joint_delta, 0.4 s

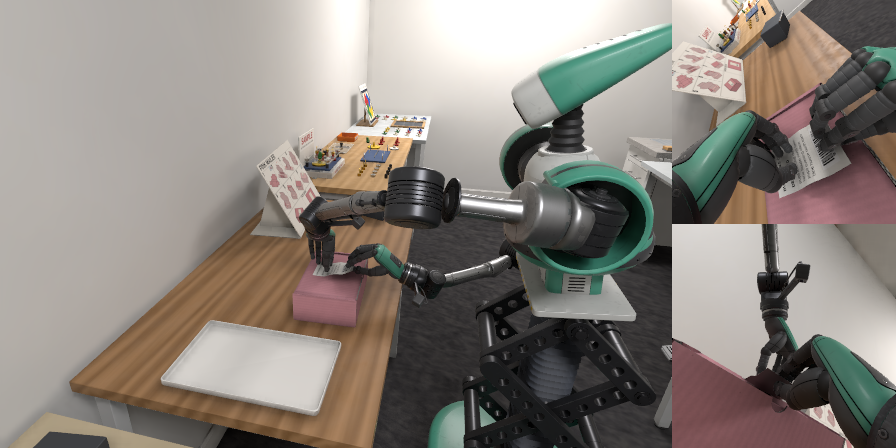R joints 0 9 -41 103 69 44 -74, 496 -14 883, 94 0 -34, 34 0 94, 0, tips 15 40 123, 21 51 125, 4 52 125, -12 52 121, -27 49 110. L joints 108 16 -125 69 -32 39 121, 565 -19 874, 0 0 -100, -15 99 0, 15, tips 16 -31 124, 21 -60 124, 3 -62 125, -12 -62 121, -28 -65 109. Torso joints 243. Base. Camera 294 954 1437, 23 -89 -40, -97 -25 1

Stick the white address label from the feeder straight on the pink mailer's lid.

R498497502504504496493500t499510496i499493497m500497499l500500500 L489499497497498497493485t500487496i500506499m500504499r500500500l500501500 B500500500
